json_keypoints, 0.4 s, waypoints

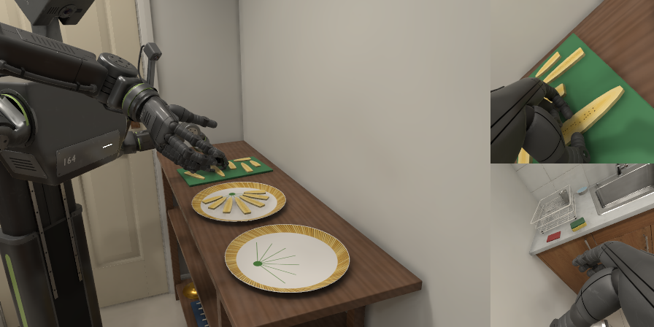R 532 -126 1205, 73 53 -43, 47 -85 -25, 81, tips 13 -10 103, 18 89 104, 3 90 105, -11 90 102, -24 88 86. L 108 617 831, -1 0 -100, -63 -78 0, 11, tips 14 -22 90, 15 -54 92, 5 -37 58, -8 -33 53, -17 -33 47. Base. Camera 851 -660 1379, -41 85 -33, 90 43 -3
{"right": {"points": [444.9, -189.3, 1257.5, 509.0, -83.2, 1217.9, 556.0, -168.6, 1193.0], "thumb": [12.5, -10.4, 103.3], "index": [17.8, 89.0, 104.3], "middle": [3.3, 89.6, 105.3], "ring": [-10.6, 89.9, 102.2], "little": [-23.6, 87.9, 85.8]}, "left": {"points": [108.6, 617.3, 950.8, 98.1, 605.4, 830.8, 117.5, 629.3, 830.7], "thumb": [14.2, -22.2, 90.4], "index": [14.7, -54.4, 91.7], "middle": [5.1, -36.9, 58.4], "ring": [-8.2, -33.3, 52.6], "little": [-17.4, -33.1, 47.5]}, "base": [0.0, 0.0, 0.000]}

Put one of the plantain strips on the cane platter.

{"right": {"points": [445.1, -189.7, 1256.9, 509.2, -83.6, 1217.4, 556.2, -169.0, 1192.5]}, "left": {"points": [107.0, 618.1, 968.9, 101.4, 609.6, 848.9, 114.0, 625.2, 848.9], "thumb": [14.2, -25.3, 89.0], "index": [15.6, -49.5, 90.0], "middle": [5.2, -36.9, 55.4], "ring": [-8.1, -34.2, 49.4], "little": [-17.5, -33.2, 44.5]}, "base": [0.0, -0.1, 0.000]}
